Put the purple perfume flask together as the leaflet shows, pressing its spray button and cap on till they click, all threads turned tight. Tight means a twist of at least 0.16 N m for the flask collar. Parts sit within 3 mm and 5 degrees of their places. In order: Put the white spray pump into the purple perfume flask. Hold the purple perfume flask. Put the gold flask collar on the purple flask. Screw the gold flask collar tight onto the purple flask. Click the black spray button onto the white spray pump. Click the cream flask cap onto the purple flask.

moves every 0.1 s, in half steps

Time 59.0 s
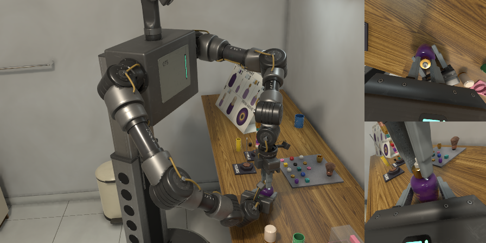C526 R565723528553524582584500446058e479662460 L563713525500600500514500401025e577612575

L500498500500614500500
L500498500500614500500e490468482
L500498500500612500500
L500498500500612500500e492480490
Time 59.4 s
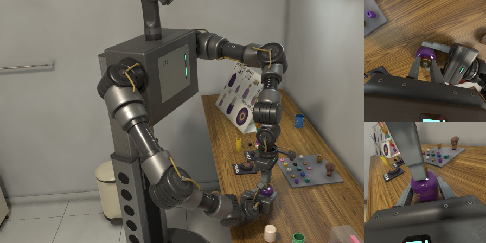C526 R565723528553524582584500446058e479662460 L563713525500600500437500422025e575606572

L500498500500614500500e497492497
L500498500500614500500e497494497
L500498500500612500500e499500498
L498498501500614500500e501502502
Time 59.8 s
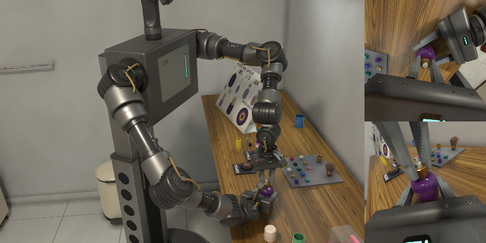C526 R565723527554524581583500445058e479662460 L563713525500600500400500491026e575605572

L498498501500616500500e499498498
L498498501500616500500e498496501
L498498501500614500500e503502501
L498498501501616502500
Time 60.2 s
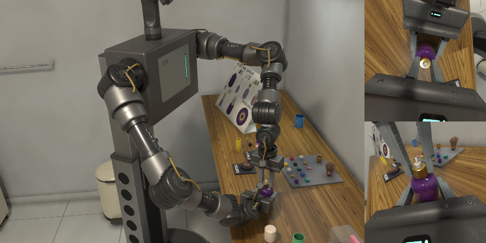C526 R565723527553524581583500445058e479662460 L563713524501600500425500566026e575605572

L499500503501606502500e499496498
L498500501500590500500
Re505498502 L501500502500562500500e500498500
hold
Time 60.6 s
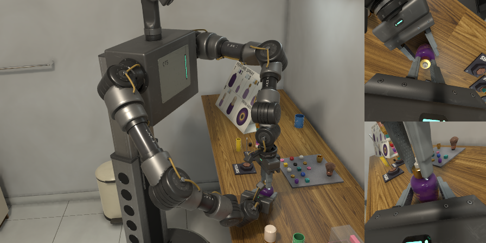C526 R565723528553524581584500445058e479663460 L563713524500600500478500598026e574604571

hold
hold
L501500502500502500511
hold
hold
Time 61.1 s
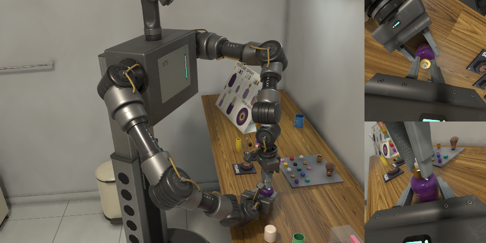C526 R565723528553524581584500445058e479662460 L563713525500600500481500598034e575604571

L500500500500502500500
L500486500
L500466500
L500444500
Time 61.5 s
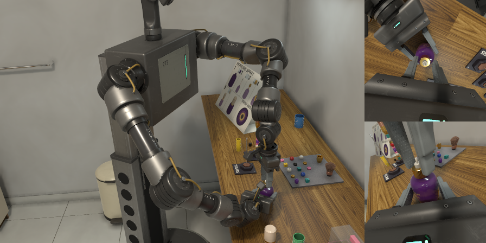C526 R565723528553524582584500446058e479662460 L563710525500600500482500598037e575602572

L498428501
L500422500
L500420500
L501420502
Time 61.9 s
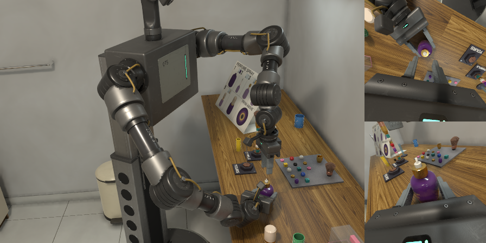C526 R565723528553524582584500446058e479662460 L563694525500600500482500598037e576590574

L500420500
L503420501
L503420503
L504420505
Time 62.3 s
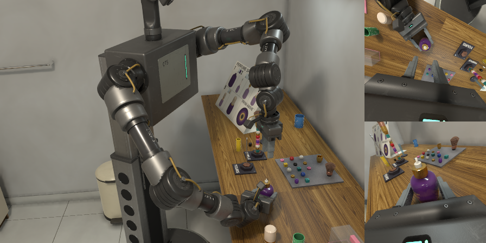C526 R565723528553524582584500446058e479662460 L563677525500600500482500598037e576577578

L505422507
L507422508
L510424511
L514424516
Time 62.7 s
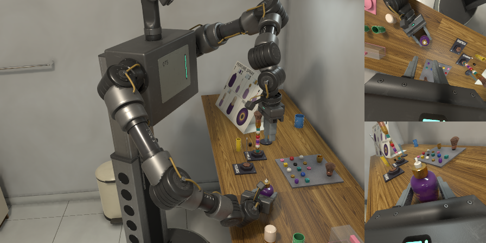C526 R565723528553524582584500446058e479662460 L565661526500600500482500598037e575566583

L519424519
L523426524
L527428529500498500500
L537428540500494500500
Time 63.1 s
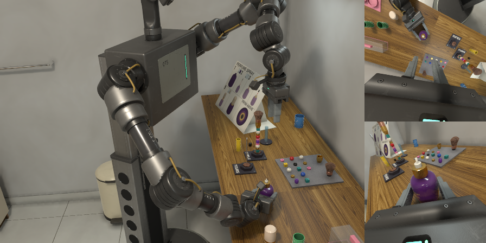C526 R565723528553524582584500446058e479662460 L569647530500600500482500598037e574556591

L550428552500492500500
L563434565500490500500
L570448573503490501500e507466569
L576464577503490501500e512476570
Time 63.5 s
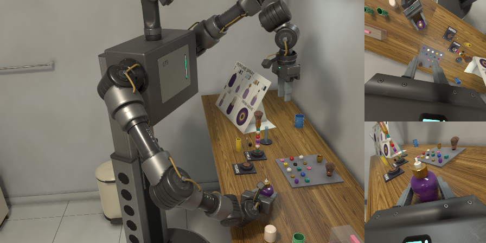C526 R565723528553524582584500446058e479662460 L582632544500600500475500597037e576548605

L577480581500492500500e516488571
L574494589500492500500
L565506596500490500500
L552516600502490499500
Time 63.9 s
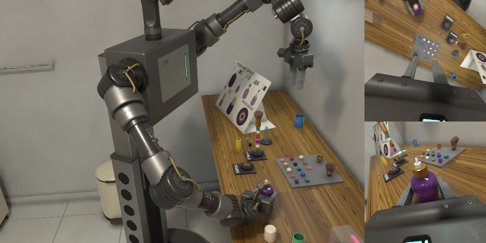C526 R565723528553524582584500446058e479662460 L597630562499600500469500595037e580547621

L536528602502492499500
L517540602500492500500
L497550601499490498500
L481560598502490499500
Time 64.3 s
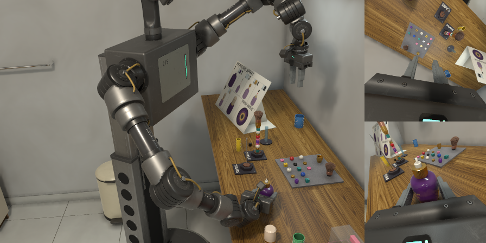C526 R565723528553524582584500446058e479662460 L601638583500600500463500593037e584552641

L468564590502492499500
L458566580500492500500e506536576
L450568575500490500500e502536571
L445570572500490500500e501540563
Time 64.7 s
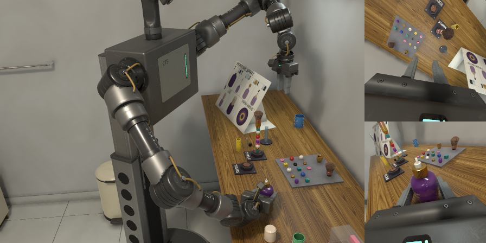C526 R565723528553524582584500446058e479662460 L593652600500600500457500590037e585560657

L440572570500490500500e503552558
L441570567501492502500e507566561
L441572567501492502500e505572557
L444576564500490500500e501568546
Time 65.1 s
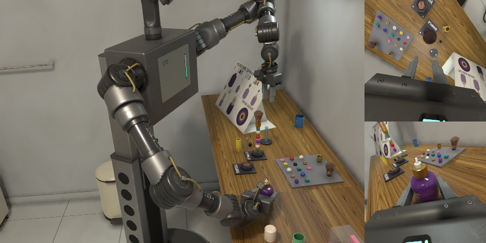C526 R565723528553524582584500446058e479662460 L582665613500600500452500588037e586573670

L445582560500490500500e501564538
L451588553500492500500e501570534
L457592547500494500500e501584534
L465602540e499602532
